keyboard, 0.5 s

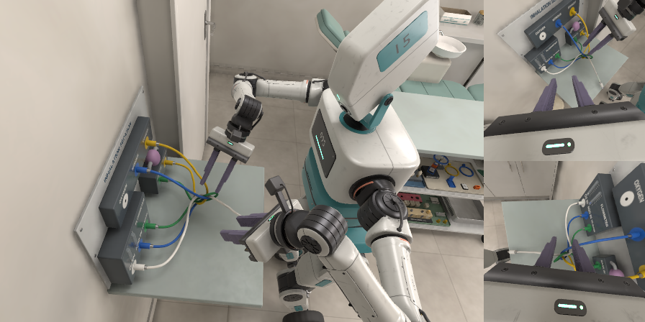R -18 771 596, -35 85 -40, -90 -19 39, 40. L 45 623 363, -47 77 43, 68 0 73, 40. Base. Camera 996, 7 74 67, 100 -10 0

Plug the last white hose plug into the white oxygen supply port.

R> d53 f17 s7 i9 q21 j1
